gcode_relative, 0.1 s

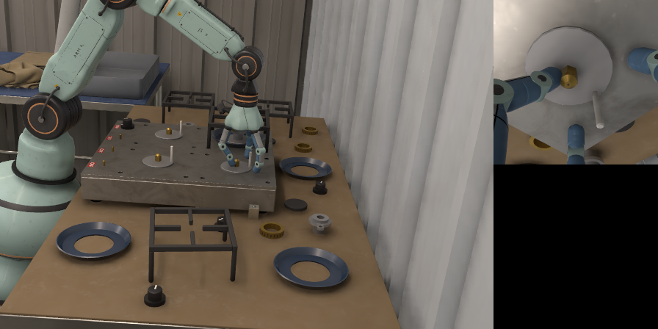R 453 -56 102, -1 0 -100, 97 23 -1, 73, tips 0 -22 148, 49 28 147, -48 28 146. Base. Camera 451 -1466 659, 1 93 -37, 100 2 7

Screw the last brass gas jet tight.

G91 G1 X-0.4 Y-1.4 Z-0.1 A0.1 B-0.1 C-11.6 S58.4
